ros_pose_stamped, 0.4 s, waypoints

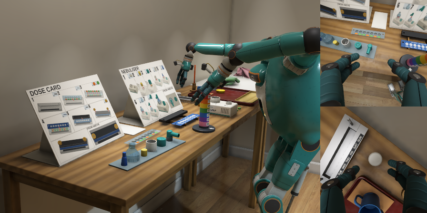R 530 -569 80, 25 5 -97, 23 -97 1, 65, tips 0 -42 146, 12 40 147, -12 41 147. L 451 342 203, 58 -21 -79, -34 -94 0, 65, tips 0 42 146, 12 -40 147, -12 -40 147. Base. Camera 527 2021 602, 5 -97 -25, -100 -6 3
right_pose: {position: {x: 0.5304, y: -0.5685, z: 0.0800}, orientation: {x: -0.985, y: -0.115, z: -0.128, w: 0.008}}
right_gripper: {position: 0.0651}
right_thumb: {thumb_x: 0.0000, thumb_y: -0.0417, thumb_z: 0.1458}
right_index: {index_x: 0.0115, index_y: 0.0405, index_z: 0.1469}
right_middle: {middle_x: -0.0115, middle_y: 0.0406, middle_z: 0.1465}
left_pose: {position: {x: 0.4514, y: 0.3422, z: 0.2034}, orientation: {x: 0.931, y: -0.162, z: 0.321, w: 0.055}}
left_gripper: {position: 0.0651}
left_thumb: {thumb_x: 0.0000, thumb_y: 0.0418, thumb_z: 0.1458}
left_index: {index_x: 0.0115, index_y: -0.0404, index_z: 0.1466}
left_middle: {middle_x: -0.0115, middle_y: -0.0404, middle_z: 0.1465}
base: {forward: 0.0000, left: 0.0000, turn_left: 0.000}

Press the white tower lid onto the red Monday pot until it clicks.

right_pose: {position: {x: 0.5361, y: -0.5690, z: 0.0665}, orientation: {x: -0.985, y: -0.114, z: -0.129, w: 0.006}}
right_gripper: {position: 0.0642}
right_thumb: {thumb_x: 0.0000, thumb_y: -0.0397, thumb_z: 0.1459}
right_index: {index_x: 0.0115, index_y: 0.0391, index_z: 0.1469}
right_middle: {middle_x: -0.0115, middle_y: 0.0388, middle_z: 0.1465}
left_pose: {position: {x: 0.4513, y: 0.3424, z: 0.2033}, orientation: {x: 0.931, y: -0.162, z: 0.321, w: 0.055}}
left_gripper: {position: 0.0654}
left_thumb: {thumb_x: 0.0000, thumb_y: 0.0417, thumb_z: 0.1458}
left_index: {index_x: 0.0115, index_y: -0.0415, index_z: 0.1466}
left_middle: {middle_x: -0.0115, middle_y: -0.0408, middle_z: 0.1466}
base: {forward: 0.0000, left: -0.0001, turn_left: 0.000}
